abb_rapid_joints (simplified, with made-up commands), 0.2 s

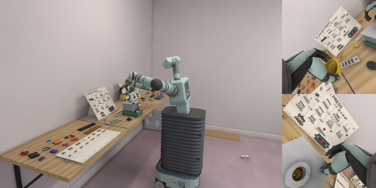R joints 83 14 -48 77 69 -114 99, 594 63 152, -1 -1 -100, 100 3 -1, 35, tips 12 15 105, 20 63 105, 5 62 105. L joints 136 112 -111 120 110 -75 56, 466 387 287, 0 -1 -100, -100 0 0, 48, tips 13 -9 104, 20 -69 105, 5 -70 106. Torso joints 192. Base. Camera -332 1917 687, 37 -90 -22, -92 -38 1
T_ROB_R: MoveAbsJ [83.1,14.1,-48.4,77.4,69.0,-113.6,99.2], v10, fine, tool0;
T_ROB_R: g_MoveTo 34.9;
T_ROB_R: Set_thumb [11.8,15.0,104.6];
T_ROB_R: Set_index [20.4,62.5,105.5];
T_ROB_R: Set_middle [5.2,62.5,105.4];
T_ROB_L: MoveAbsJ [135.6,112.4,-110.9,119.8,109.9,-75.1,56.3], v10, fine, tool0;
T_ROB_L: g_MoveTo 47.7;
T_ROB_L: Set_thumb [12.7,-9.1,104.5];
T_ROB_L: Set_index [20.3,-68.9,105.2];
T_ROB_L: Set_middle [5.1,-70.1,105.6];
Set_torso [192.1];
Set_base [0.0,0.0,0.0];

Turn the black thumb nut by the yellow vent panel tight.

T_ROB_R: MoveAbsJ [79.4,18.7,-47.5,86.8,71.2,-116.6,100.4], v200, fine, tool0;
T_ROB_R: g_MoveTo 33.4;
T_ROB_R: Set_thumb [12.7,16.4,104.5];
T_ROB_R: Set_index [20.3,61.5,105.4];
T_ROB_R: Set_middle [5.6,62.2,104.8];
T_ROB_L: MoveAbsJ [135.7,112.1,-110.7,120.1,109.9,-75.5,56.9], v10, fine, tool0;
T_ROB_L: g_MoveTo 32.7;
T_ROB_L: Set_thumb [13.2,-21.1,103.5];
T_ROB_L: Set_index [19.2,-62.3,105.3];
T_ROB_L: Set_middle [5.0,-65.4,104.8];
Set_base [0.2,0.3,0.0];
